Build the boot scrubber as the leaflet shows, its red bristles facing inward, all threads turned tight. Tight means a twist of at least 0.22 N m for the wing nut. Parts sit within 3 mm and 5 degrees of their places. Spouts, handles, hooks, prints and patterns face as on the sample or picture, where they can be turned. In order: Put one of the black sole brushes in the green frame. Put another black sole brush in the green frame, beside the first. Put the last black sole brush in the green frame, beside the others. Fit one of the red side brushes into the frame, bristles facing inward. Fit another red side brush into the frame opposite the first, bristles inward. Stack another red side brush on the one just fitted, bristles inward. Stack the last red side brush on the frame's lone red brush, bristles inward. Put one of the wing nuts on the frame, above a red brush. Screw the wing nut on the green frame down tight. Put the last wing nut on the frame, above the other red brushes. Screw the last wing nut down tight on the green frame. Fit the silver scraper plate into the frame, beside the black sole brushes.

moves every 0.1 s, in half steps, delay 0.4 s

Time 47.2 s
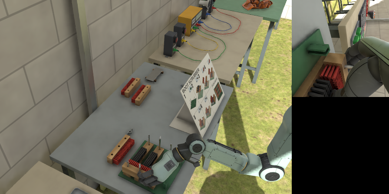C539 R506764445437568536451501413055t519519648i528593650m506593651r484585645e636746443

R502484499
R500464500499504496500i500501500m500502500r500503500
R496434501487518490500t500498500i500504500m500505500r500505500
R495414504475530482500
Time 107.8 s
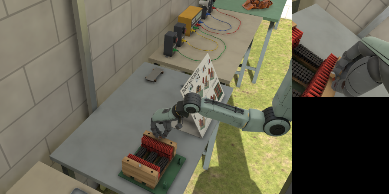C539 R520743487500600500412500548009t520541649i531570650m508568650r486552567e633697462

R502488499
R500492500
hold
hold
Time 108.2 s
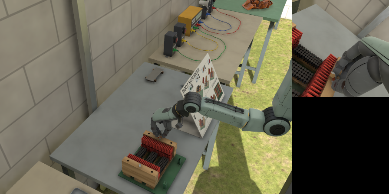C539 R520742487500600500412500548009t520541649i531570650m508568650r486552567e633697462

hold
hold
R500502500
R500504500
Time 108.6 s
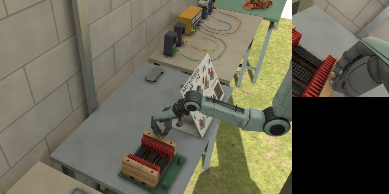C539 R521741487500600500412500548009t520541649i531570650m508568650r486552567e633697462

R500508500
R502510499
R502510499t501513496i498491497m500495497
R500510500
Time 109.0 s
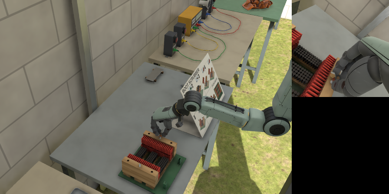C539 R521741487500600500412500548009t520541649i531570650m508568650r486552567e633697462

R500510500
R500508500
R500500500
Rt502514496m500497499
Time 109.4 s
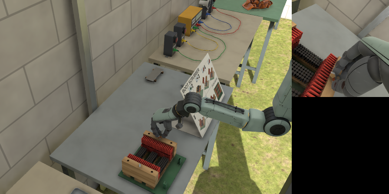C539 R521743487500600500412500548009t520541649i531569650m508568650r486552567e634697462

hold
hold
hold
hold
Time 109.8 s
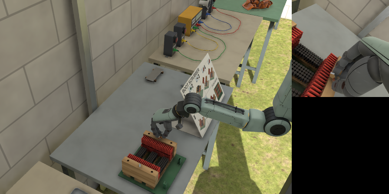C539 R521744487500600500412500548009t519540649i531569650m508568649r486552567e634697462

R500494500499498498500
R502488499
R501486502
R500486500
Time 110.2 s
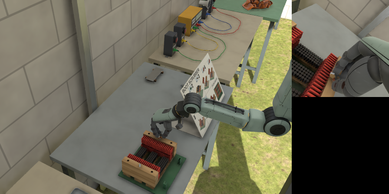C539 R521743487500600500412500548009t519540649i531569650m508568650r486552567e634697462

R500490500
hold
hold
hold
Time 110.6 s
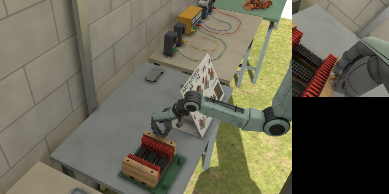C539 R521741487501600500412501547009t519540649i531569650m508568650r486552567e633697462

hold
R497504499
R497506497
R499508498
R500510500
R500510500
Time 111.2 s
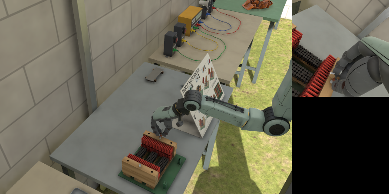C539 R521741487501600500412501547009t519540649i531569650m508568650r486552567e633697462

R500510500
R500508500
R500508500
R500500500
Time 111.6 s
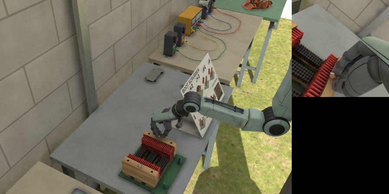C539 R520743486501600500412501547009t519540649i531569650m508568650r486552567e633697462

hold
hold
hold
hold
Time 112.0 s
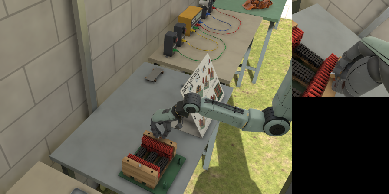C539 R520743486501600500412501547009t519540649i531569650m508568650r486552567e633697462

hold
R501494502
R501488502501502502500
R501486502
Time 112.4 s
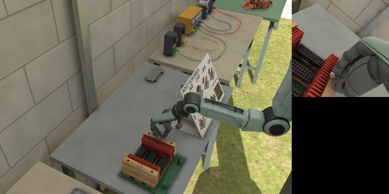C539 R520743486501600500412501547009t519540649i531569650m508568650r486552567e633697462

R502486499
hold
hold
hold
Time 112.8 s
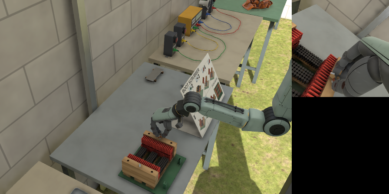C539 R520742487500600500412500548009t519540649i531569650m508568650r486552567e633697462

R499502503
R500506504
R500508504
R499508503
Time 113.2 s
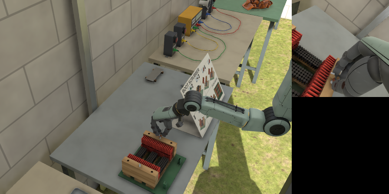C539 R521741486500600500412500548009t519540649i531569650m508568650r486552567e633697462

R499510503t503515496
R500510500
R500510500
R500510500
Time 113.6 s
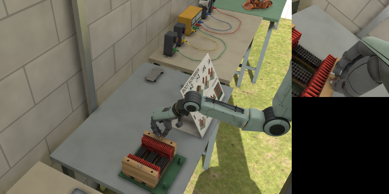C539 R520742487500600500412500548009t519540649i531569650m508568650r486552567e633697462

R500508500
R500508500
R500508500
hold
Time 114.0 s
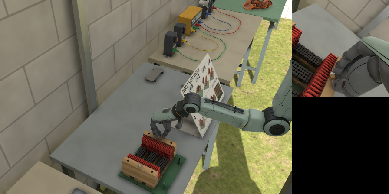C539 R520745487500600500412500548009t520541649i531569650m508568650r486552567e633697462

R500500500
hold
hold
hold
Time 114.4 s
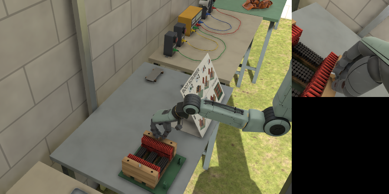C539 R520746487500600500412500548009t520541649i531569650m508568650r486552567e634697462

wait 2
R500500500500516500500
R500500500500532500500
R500500500500538500500
R500500500500538500500t503510497i498493498m500497499
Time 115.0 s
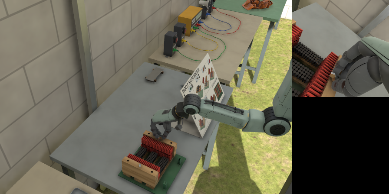C539 R520746487500600500412500548009t520541649i531569650m508568650r486552567e634697462

R500500500502538499500
R501500502502538499500
R501500502500538500500
R500500500499536498500t502508498i499495498
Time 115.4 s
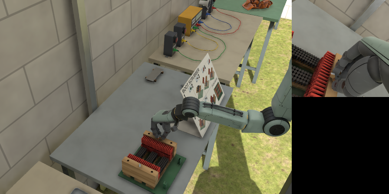C539 R520746487499600500426500567009t519541649i531569650m508569650r486552567e631697462

R501500502499522498500t501503500i500498500m500499500
Rt500499500i500501500m500501500
hold
Ri500502500m500502500
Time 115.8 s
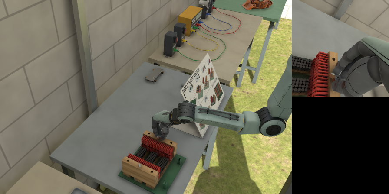C539 R520746487499600500448499586010t519540649i530569650m508569650r486552567e625696461

Rt500500499
Rt500497500i500503500m500503500
Rt500494500i500507500m500507500r500498503
Rr500497507
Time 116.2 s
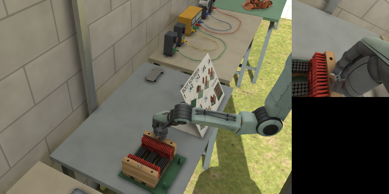C539 R520746487500600500454500589013t519538649i531571650m508570650r486552567e624696461

Rt500498500r500497508
Rt500501500r500498508
Ri500500499m500500499r500499506
R495500498m500501499
R474494486500494500500t500497500i500503500m500504500
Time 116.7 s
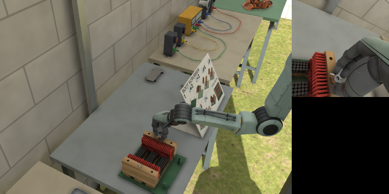C539 R520746488500600500454500589025t519533649i531578651m509577650r486549572e624696461

R449488480500488500500t500493499i500507500m500508500
R435492506500486500500i500507500r500500501
R441498539500488500500t500495500
R475498560500488500500
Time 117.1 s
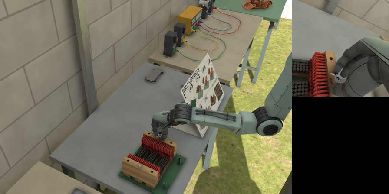C539 R519746487500600500453500588025t519534649i531578650m508578650r486548579e622696461

R512498565500486500500
R539500546499486503500
R549498521499488503500
R547500500501488502500
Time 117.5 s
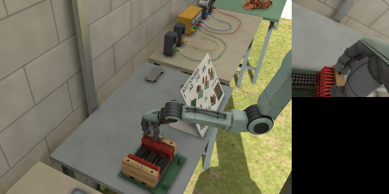C539 R507744490501600500444500583039t519527648i531585650m509585650r486548580e613694463

R538500487502486499500
R528502474500486500500
R516502464500488500500t500497500
R500502458500488500500
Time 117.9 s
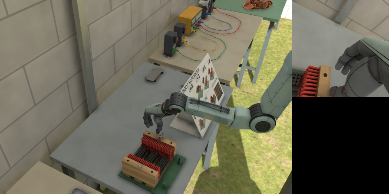C539 R515744498500600500436500577040t519527649i531585650m509586650r486548580e624696464

R482500457500486500500t501496500
R468500469499486498500t502496500
R457500483499486498500
R457500502498488501500
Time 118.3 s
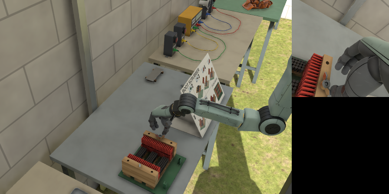C539 R520744492500600500428500570037t518529648i531585650m509586650r486548580e630697462

R463500519499488503500t504501500
R478500532501488502500t503503500
R491498537500488500500t502505500
R510500535500486500500t500506500
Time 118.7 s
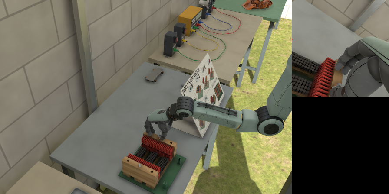C539 R513744487501600500421500561043t518523648i531585650m509586650r486548580e623696463

R525500530501486502500t497507500
R538502515500486500500t495505500
R544502500500486500500t494503500
R539502480500486500500t494499500
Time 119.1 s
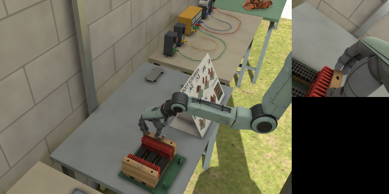C539 R509744493501600500416500553043t524523649i531585650m509586650r486548580e621696465

R528504465500488500500t496496500
R510504456500488500500t498494500
R492502455499486498500t500494500
R477500464499486498500t502494501
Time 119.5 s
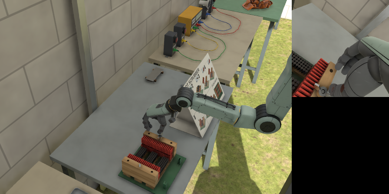C539 R516744495500600500410500544034t520532648i531585650m509586650r486548580e629697464

R462500476500486500500t504496501
R457500493500488500500t505499501
R461500511498488501500t505502500
R471498527498486501500t504504500
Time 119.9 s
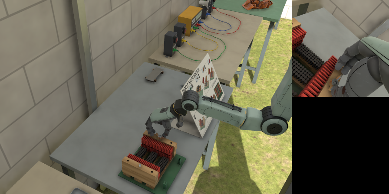C539 R517745486500600500406500535040t515527648i531585650m509586650r486548580e630697463

R484500536500486500500t502506499
R502500539501488502500t499507499
R520500535501488502500t497507499
R534500522500486500500t495504499
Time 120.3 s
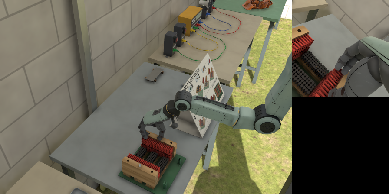C539 R509745486501600500403501525046t520521649i531585650m509586650r486548580e622696465

R542500509500486500500t494501500
R529502502t495498500
Rt497495501
R502502499t498495501
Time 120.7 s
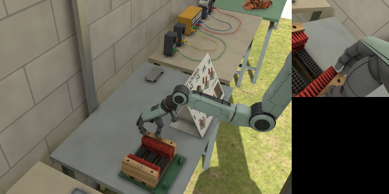C539 R510744493500600500401500515037t524530648i531585650m509586650r486548580e623696467

Rt499494501
Rt500494501
Rt501494500
hold
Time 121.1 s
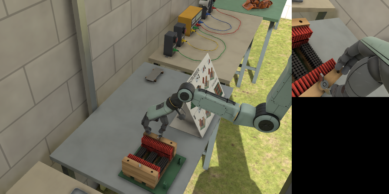C539 R514744493500600500401500510035t518531648i531585650m509586650r486548580e626696466

R502500499t502495500
Rt502496501
R510500489500496500500
R523500474500490500500t502497501
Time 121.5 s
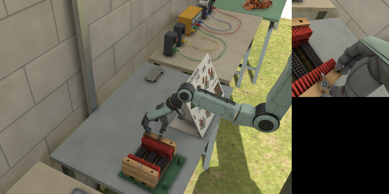C539 R514745493500600500401500510039t517527648i531585650m509586650r486548580e626696466

R520500462500486500500t502498501
R507500457500486500500t503499500
R488500459500488500500t503500500
R471500467500488500500
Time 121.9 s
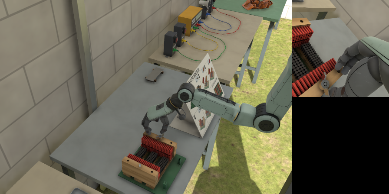C539 R516745492500600500400500508041t518525649i531585650m509586650r486548580e628697465

R460500481500486500500t503502500
R459500497498486501500t503504500
R466500516498488501500
R475500531500488500500t500506499
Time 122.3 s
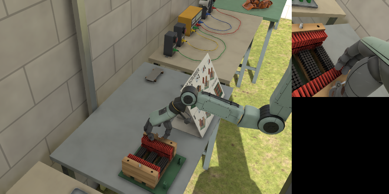C539 R516745483500600501400500498044t519523649i531585650m509586650r486548580e627697465

R491498537500486500500t499506499
R509500538500486500500t496506499
R525500530500488500500
R540502519500486500500t494500500
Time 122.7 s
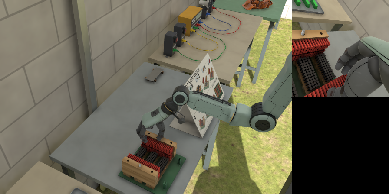C539 R508745484500600500401500487043t523523649i531585650m509586650r486548580e618695468

R545502501500486500500t495497500
R543502482500486500500t496495501
R531502466500486500500t499494501
R516502458500488500500t501494501
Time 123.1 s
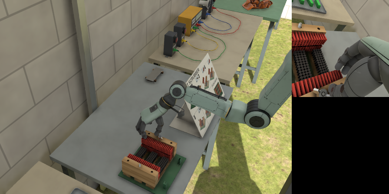C539 R511745490500600500403500477034t522532648i531585650m509586650r486548580e619695470

R495502456499488498500t503495501
R478500462499486498500t504497500
R467498476500486500500t505499500
R460500490498488501500t505502500
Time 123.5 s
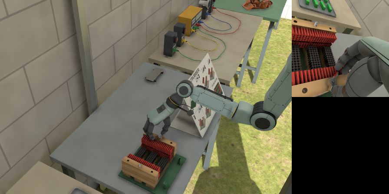C539 R518745486500600500406500467038t515529648i531585650m509586650r486548580e625696467

R462500509498488501500t504505500
R470500525500486500500t501507499
R486498535501486502500t497508499
R501500541501486502500t495505499
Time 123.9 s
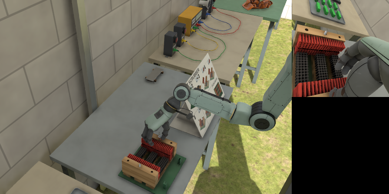C539 R514745479500600500410501457046t519520649i531585650m509586650r486548580e618695469

R519500537500486500500t493503500
R533500529500488500500t492500500
R542502509500486500500t494497500
R547504492500486500500t497494501
